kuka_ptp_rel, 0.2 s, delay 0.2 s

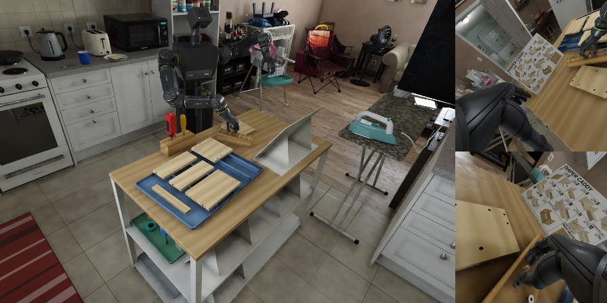R joints 56 12 -55 72 52 -65 -5, 605 26 860, 0 0 -100, 64 77 0, 21, tips 13 23 105, 20 57 105, 5 55 105, -8 34 56, -18 33 50. L joints 43 114 -22 130 100 -63 31, 377 371 1120, 0 -1 -100, -100 0 0, 81, tips 13 10 103, 18 -89 104, 3 -90 105, -11 -90 102, -24 -88 86. Torso joints 690. Base. Camera 1779 -657 1646, -71 41 -57, 45 89 7

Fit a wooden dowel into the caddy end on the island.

R: PTP_REL {A1 -0.01, A2 0.03, A3 0.01, A4 0.05, A5 0.00, A6 -0.01, A7 0.01}
R: GRIP(3.5)
R: SET_thumb({thumb_x 0.1, thumb_y 4.7, thumb_z -1.0})
R: SET_index({index_x 0.0, index_y -5.8, index_z -1.1})
R: SET_middle({middle_x 0.0, middle_y -3.8, middle_z 0.5})
